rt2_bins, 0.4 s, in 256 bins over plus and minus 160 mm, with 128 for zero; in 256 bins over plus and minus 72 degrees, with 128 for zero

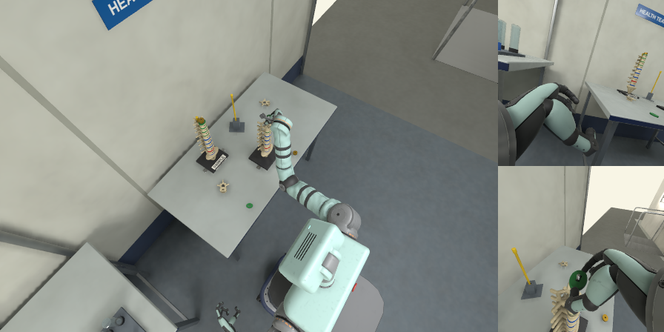R 603 -482 1078, 61 2 -79, 3 -100 0, 21, tips 14 16 91, 14 62 92, 5 38 53. L 296 269 764, 37 -85 -39, -93 -31 -20, 34, tips 13 -7 93, 13 -72 93, 5 -37 62. Base. Camera 200 171 2056, 30 -35 -89, -81 -59 -4

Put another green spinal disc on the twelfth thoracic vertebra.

0 128 128 126 128 128 128 237 128 128 128 128 128 128 128 128 128 128 128 128 128 128 128 146 128 128 128 128 128 128 128 128 128 128 128 128
